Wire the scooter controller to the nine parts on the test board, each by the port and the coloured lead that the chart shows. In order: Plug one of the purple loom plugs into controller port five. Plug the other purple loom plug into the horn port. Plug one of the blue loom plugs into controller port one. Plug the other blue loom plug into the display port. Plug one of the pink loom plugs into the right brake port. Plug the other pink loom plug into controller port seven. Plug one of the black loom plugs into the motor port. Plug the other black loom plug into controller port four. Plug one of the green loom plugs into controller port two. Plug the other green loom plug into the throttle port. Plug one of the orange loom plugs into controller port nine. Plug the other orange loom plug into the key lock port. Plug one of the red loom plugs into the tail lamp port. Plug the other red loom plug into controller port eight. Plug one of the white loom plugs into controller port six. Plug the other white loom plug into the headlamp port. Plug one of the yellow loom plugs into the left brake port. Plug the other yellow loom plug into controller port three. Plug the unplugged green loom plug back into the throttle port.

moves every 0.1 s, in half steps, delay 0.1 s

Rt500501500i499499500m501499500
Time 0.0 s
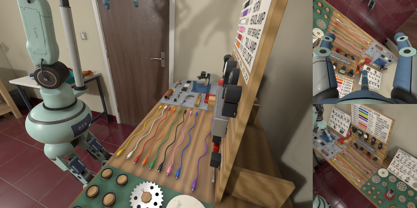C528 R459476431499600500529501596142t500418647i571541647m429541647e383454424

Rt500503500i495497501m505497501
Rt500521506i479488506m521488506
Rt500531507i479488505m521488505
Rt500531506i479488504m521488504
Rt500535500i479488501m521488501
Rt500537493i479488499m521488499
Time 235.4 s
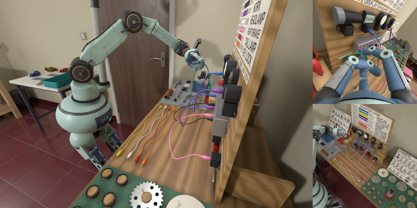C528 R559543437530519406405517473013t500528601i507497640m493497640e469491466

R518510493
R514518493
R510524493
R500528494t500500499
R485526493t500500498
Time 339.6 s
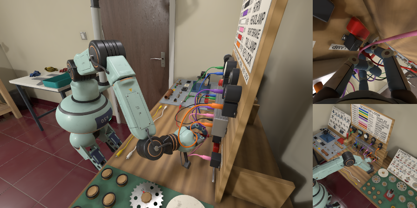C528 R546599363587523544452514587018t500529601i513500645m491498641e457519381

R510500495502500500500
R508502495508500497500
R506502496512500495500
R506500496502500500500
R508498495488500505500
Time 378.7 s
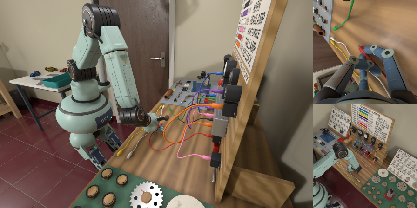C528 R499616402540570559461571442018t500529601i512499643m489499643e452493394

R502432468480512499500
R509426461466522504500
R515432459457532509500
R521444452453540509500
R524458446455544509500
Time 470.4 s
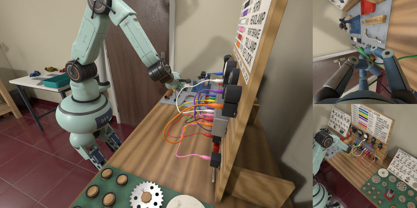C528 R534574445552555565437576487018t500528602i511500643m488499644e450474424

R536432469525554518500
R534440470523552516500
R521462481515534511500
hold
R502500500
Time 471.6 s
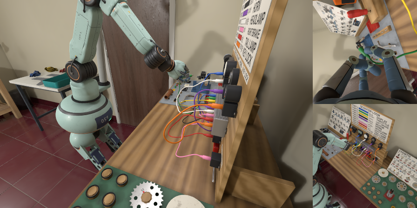C528 R542559437570552549430565531018t500528602i511500643m488499644e440466428

R558442472521558519500
R570444469521556519500
R578458467517542513500
R580470466511526507500
R568482473504514504500
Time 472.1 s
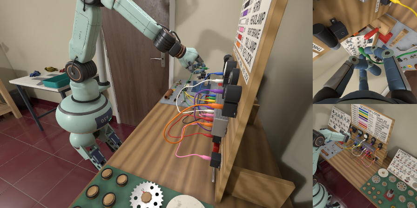C528 R560546428579556525446546570018t500528602i511500643m488499644e438464432

R549492481
R523496490500502500500
R508498495
hold
hold
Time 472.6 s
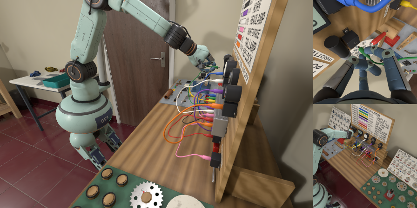C528 R569544424580556522448544573018t500528602i511500643m488499644e444468431

hold
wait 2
R510500495500498500500
R517502491
R518502493
R516500497
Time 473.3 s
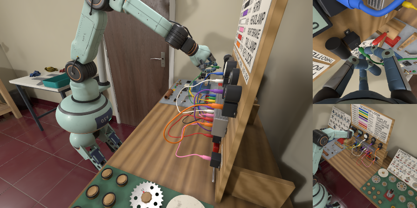C528 R571544423579556522448545573018t500528602i511500643m488499644e446469430

R510500499
R508500497
R506500498500500500500
hold
hold
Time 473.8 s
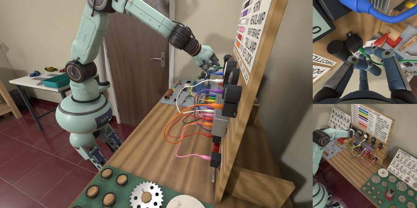C528 R573544422579556523448545573018t500528602i511501643m488500644e448471430

hold
R506502496514500495500
R508502495523500490500
R508502495506500498500
R508500497480500507500
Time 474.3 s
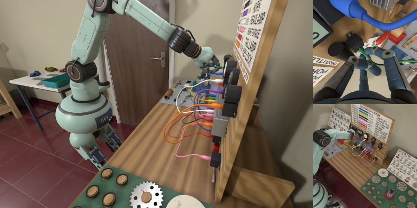C528 R573544422581551528449540576018t500528602i511502643m488501644e449472428

R508500499469500514500
R508500497471500512500
R506500498494500502500
R506502496516502493500
R506502494516502493500
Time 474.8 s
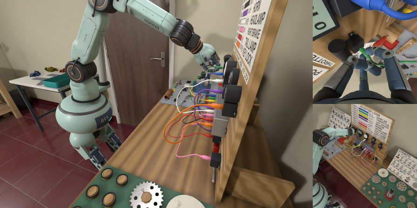C528 R574543422578560520446547570018t500528602i511503643m488501644e448471430

hold
R506502498502500498500
hold
hold
Rt500500499i500501498m499502499
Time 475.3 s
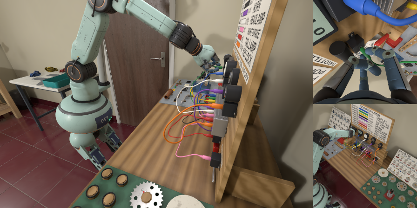C528 R574543422579556523447545572018t500528602i511503643m488501644e449471429

Ri508505499m492505499
Ri508505499m492505499
Ri509504498m491504498
Rt500500502i507504501m495503501
Ri501502503m500503502
Rt500500501i496500503m504502503
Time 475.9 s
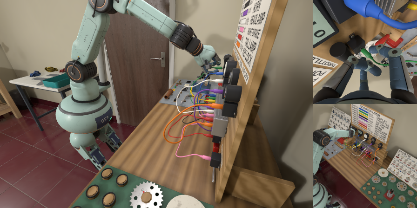C528 R575544422579556523448545572032t500528601i520509641m479507642e449472429

Ri495499503m504502503
Ri497500503m503501502
Ri499500502
hold
Rm501500500
R498500502
R488496505497504492500
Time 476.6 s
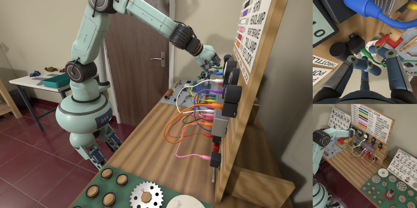C528 R575544422579556523448545572029t500528602i517510647m483510647e449472429

R478494507495508484500
R480496505495508488500
hold
hold
hold
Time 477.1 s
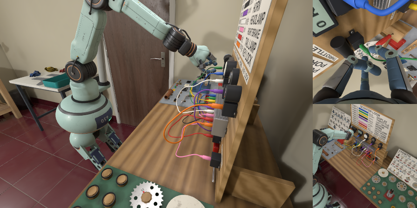C528 R571543423584551517454551573029t500528602i517510647m483510646e445468431

Ri492495500m508495500
Ri482490490m518490490
Ri482490490m518490490
Ri483490488m516491489
Ri482492488m517492488
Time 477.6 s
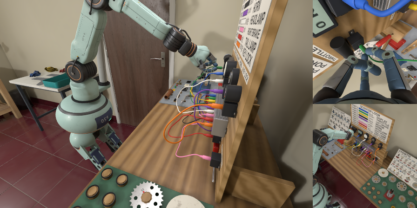C528 R571543423584551518454550573016t500528602i509504644m492504643e445468431

Ri482494488m518493488
Rt500500499m518495488
Rt500500498
hold
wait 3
R510502493
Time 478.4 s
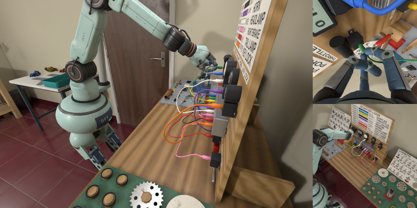C528 R571543423584551518454550573015t500528600i509502643m492502643e445468431

R515502491
R523502488
R527500486
R529500486
R529500486
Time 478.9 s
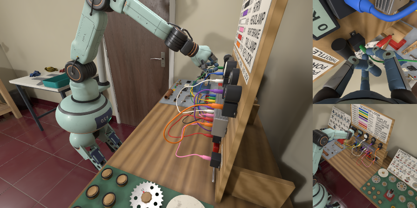C528 R573543422584551518453550573018t500528601i510507644m493507643e446470430

R527502488
R525502488
R523504488t500500501
R520504493
R506508502t500500502
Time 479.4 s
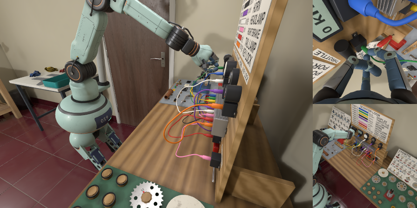C528 R573542421584552519453550573021t500528601i510510645m493510643e447470430

R493510511
R493506509498502498500
R498502504
Rt500500498i482497489m518496489
Rm518497489
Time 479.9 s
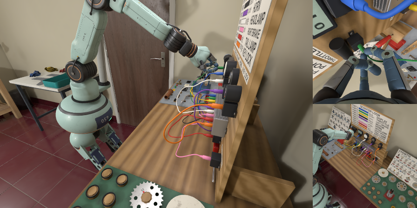C528 R572544423584551517454551573014t500528603i509501643m493501642e446469431

Ri501502499m498502500
Ri509505499m491505499
Rt500500501
Ri509505499m491504499
Rt500500502i507505503m493505503
Ri502504504m497504505
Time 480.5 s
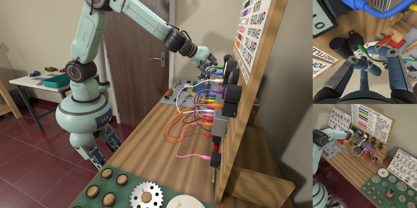C528 R572543423584551517454551573027t500528601i518506641m484505641e445469431

Ri498502504m501503504
Ri497501503m502501503
hold
Rm501500501
Ri499500500
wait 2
R482490497
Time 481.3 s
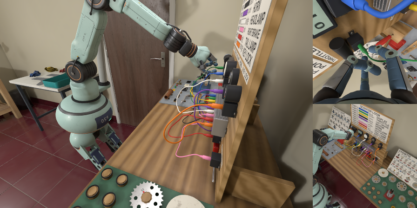C528 R572543423584551517454551573029t500528603i517510647m484509646e445469431

R464478494
R442466496
R426464501
R408466510
R395474521
